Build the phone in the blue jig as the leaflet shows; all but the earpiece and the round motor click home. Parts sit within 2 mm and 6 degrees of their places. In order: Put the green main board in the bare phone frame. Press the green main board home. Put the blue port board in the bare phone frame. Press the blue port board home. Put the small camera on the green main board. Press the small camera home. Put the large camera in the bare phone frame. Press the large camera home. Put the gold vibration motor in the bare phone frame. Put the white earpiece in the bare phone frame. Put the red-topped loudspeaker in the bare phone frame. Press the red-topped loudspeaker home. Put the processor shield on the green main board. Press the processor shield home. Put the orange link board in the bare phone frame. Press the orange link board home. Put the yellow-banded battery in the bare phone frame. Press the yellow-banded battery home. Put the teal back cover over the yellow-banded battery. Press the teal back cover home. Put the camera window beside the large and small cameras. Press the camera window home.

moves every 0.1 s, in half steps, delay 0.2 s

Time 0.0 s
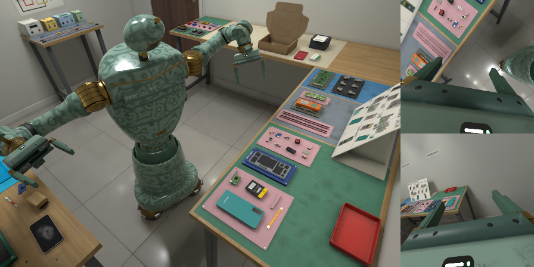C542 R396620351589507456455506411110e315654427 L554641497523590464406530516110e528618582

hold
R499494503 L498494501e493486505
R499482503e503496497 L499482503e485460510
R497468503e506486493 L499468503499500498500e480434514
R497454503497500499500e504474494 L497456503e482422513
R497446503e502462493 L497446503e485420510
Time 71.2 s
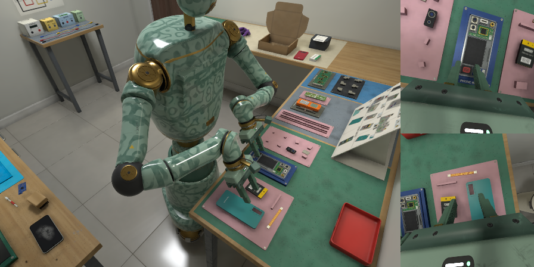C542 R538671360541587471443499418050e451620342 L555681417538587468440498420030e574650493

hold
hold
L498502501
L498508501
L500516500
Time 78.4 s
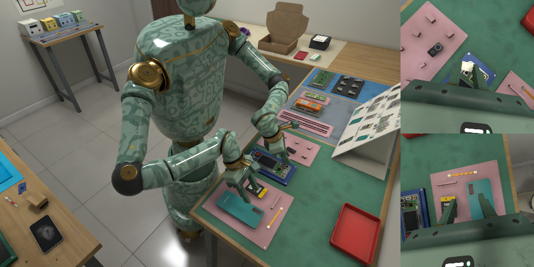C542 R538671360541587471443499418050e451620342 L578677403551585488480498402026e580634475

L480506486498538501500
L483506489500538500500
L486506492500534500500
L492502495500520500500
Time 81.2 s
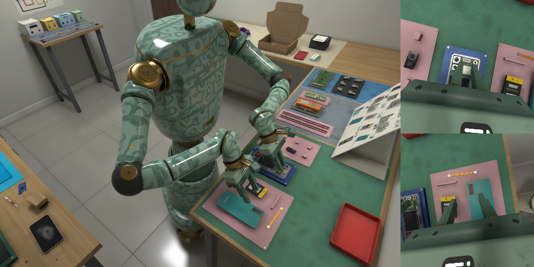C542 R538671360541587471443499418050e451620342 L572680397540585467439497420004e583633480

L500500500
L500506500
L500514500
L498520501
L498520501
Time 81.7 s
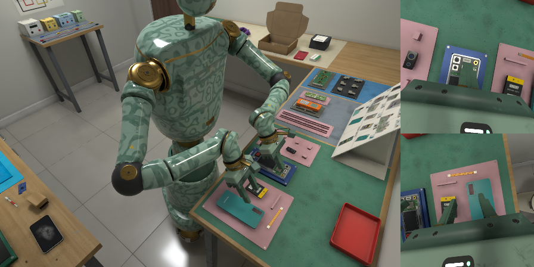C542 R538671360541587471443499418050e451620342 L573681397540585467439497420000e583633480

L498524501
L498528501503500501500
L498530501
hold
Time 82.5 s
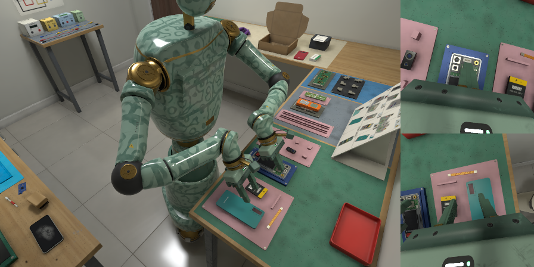C542 R537671360540586470442499419050e451620342 L573683397542584466440498420000e582634480

R510498492498536501500 L525450544499502503540
R511502494498536501500 L539456569501502502519
R514504491497538499500 L551468583
R515504488497538499500 L553478589501502502500e533486599
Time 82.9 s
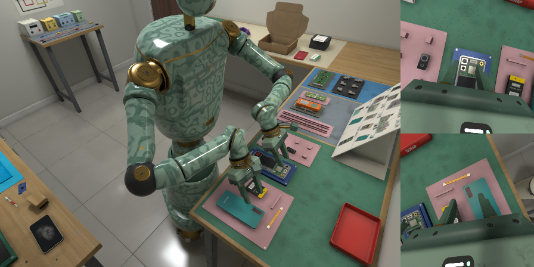C542 R540671358531586460422499438036e458622343 L576676403540585466439497421050e586632484

R517504487500538500500 L555484595
R517506489500536500500 L555488595503502501500
R519506488498536501500 L554490591
R520508486498538501500 L548492582
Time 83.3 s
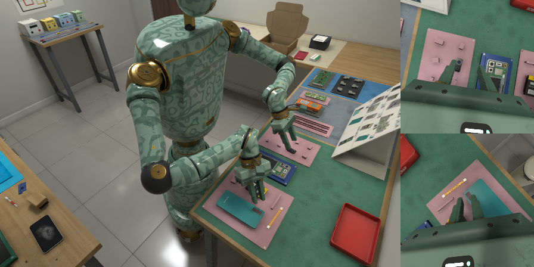C542 R543673355519586452407500462018e468624346 L588671422539586466438497422050e593628505

R522508485499538498500 L542494572502502499500
R522510485499538498500 L532498556
R520512486498536501500 L523500538501502502500
R519510488498536501500e543506524 L512500521
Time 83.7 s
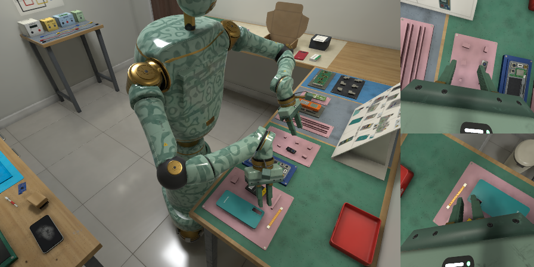C542 R548675351503585448400500493018e480625350 L599670440538586466437498423050e595621529

R519510488497538499500
R515512490500538500500 L500498500
R514510491500536500500
R510510492497536499500
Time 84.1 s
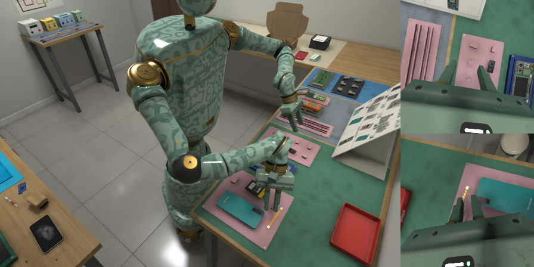C542 R552677349490584447402500518018e488625354 L600670443537586466436498423050e594620532

R509510495497536499500
R507508495500536500500
R507508495500536500500
R504508499498536501500
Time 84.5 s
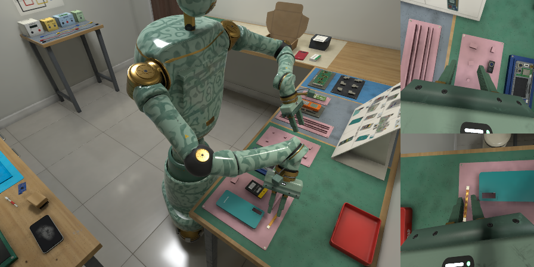C542 R554680347476584451410500544018e496625359 L600670443538586466436498423050e595620532

R503506501498534501500
R502502499500520500500
hold
R498498501499500498500
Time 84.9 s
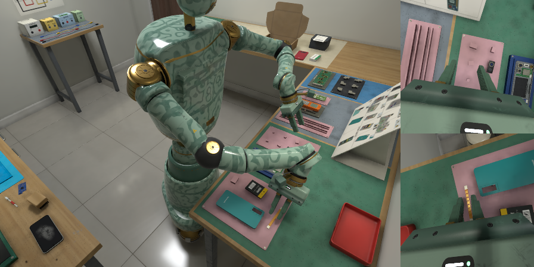C542 R555681347464584459424500566018e503623365 L600670443538586466436498423050e595620532

hold
hold
R500512500
R502524499
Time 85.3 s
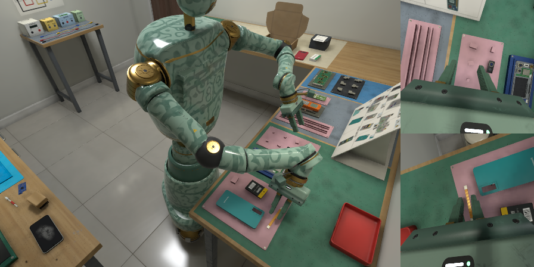C542 R555681347464584459425501566018e503623365 L600670443538586466436498423050e595620532

R501524502
R501518502
R500512500
R500506500
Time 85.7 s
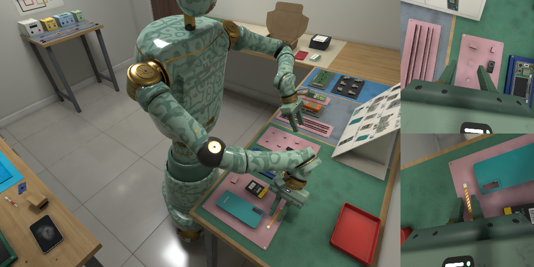C542 R556685347464584459425501566018e504625367 L600670443538586466436498423050e595620532

R498502501
hold
hold
R498502501502500499489
hold
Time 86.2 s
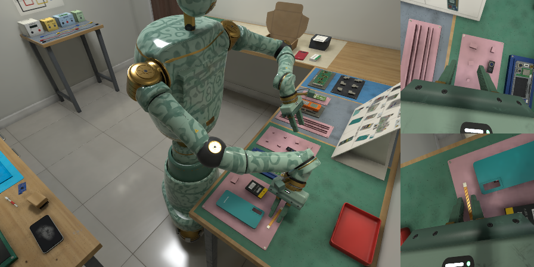C542 R556687347464584459425501566018e504625368 L600670443538586466436498423050e595620532

hold
hold
R498500501
R499486503500496500500
R498472507500490500500
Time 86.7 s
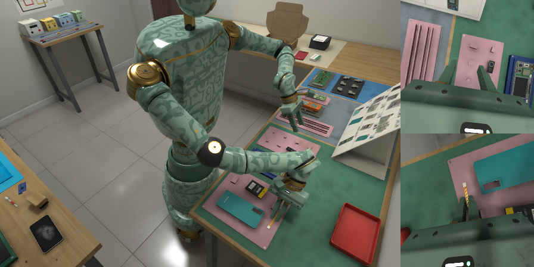C542 R556687347465584459425500566007e504625368 L600670443538586466436498423050e595620532

R499468515500478500500
R501472525500468500500
R502476533501462502500
R500480540501462502500
